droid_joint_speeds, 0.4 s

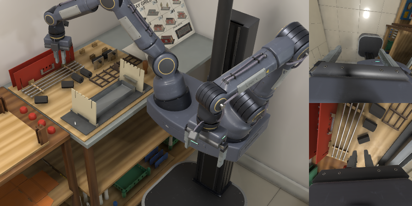R joints 35 21 -40 82 8 61 77, 248 -643 164, 2 -2 -100, -50 87 -2, 20. L joints -11 6 -1 103 -20 76 17, 386 222 276, 0 0 -100, 0 -100 0, 110. Torso joints 528. Base. Camera 1134 625 1178, -59 -48 -64, -64 77 2

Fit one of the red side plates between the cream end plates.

[0.58, 0.54, -0.05, -0.84, 0.48, 0.41, 0.42, 0.82, 0.00, 0.00, 0.00, 0.00, 0.00, 0.00, 0.00, 0.00, 0.000, 0.000, 0.000, 0.000]
